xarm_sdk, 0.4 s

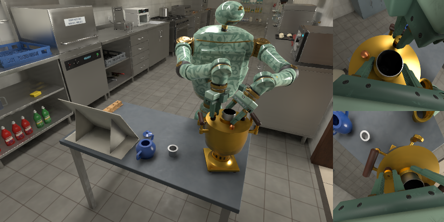R 617 -98 310, 0 0 -100, -66 75 0, 23. L 611 -28 292, 17 -61 -77, -96 -27 0, 74. Base. Camera 1390 -265 788, -85 -6 -52, -7 100 0
right.set_servo_cartesian([616.9, -98.4, 309.6, -180.0, 0.1, -138.5])
right.set_gripper_position(176)
left.set_servo_cartesian([610.6, -27.6, 291.9, 179.9, -39.5, -74.3])
left.set_gripper_position(571)
base.move(0.0, 0.0, 0.0)

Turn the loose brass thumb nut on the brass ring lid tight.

right.set_servo_cartesian([617.2, -99.1, 309.8, -179.7, 0.1, -190.5])
right.set_gripper_position(0)
left.set_servo_cartesian([609.9, -27.3, 292.2, 179.9, -39.5, -74.6])
left.set_gripper_position(495)
base.move(0.1, 0.1, 0.0)
